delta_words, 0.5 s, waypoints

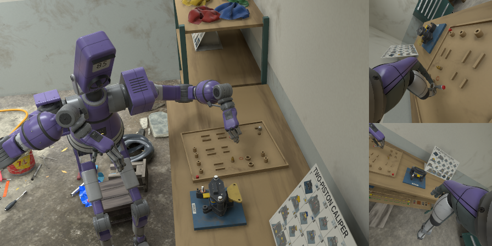R -343 925 1170, 1 100 0, 95 0 -32, 96, tips 15 -12 123, 21 106 124, 4 106 125, -13 107 122. L 152 1116 1526, 38 92 -6, 10 3 99, 6, tips 15 -32 124, 16 -61 125, 7 -45 63, -10 -43 56. Base. Camera 2014, -4 55 83, 100 7 0

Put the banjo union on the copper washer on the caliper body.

R right 0 L left 58 up 21 near 106 ccw 15 tipleft 1 close 6t502484494i502516494m500500501r500500500
